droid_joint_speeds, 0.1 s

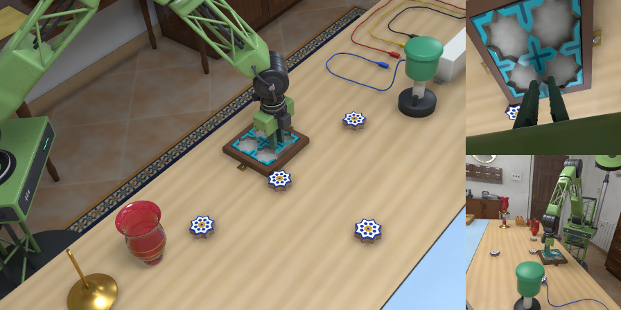R joints -3 44 102 0 34 -135, 868 36 28, 0 0 -100, 67 74 0, 18. Torso joints 547. Base. Camera 896 -1097 1098, -10 72 -69, 99 1 -13

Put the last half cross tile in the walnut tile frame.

[0.01, 0.02, -0.01, 0.00, -0.02, -0.01, 0.91, 0.000, 0.000, 0.000, 0.00]
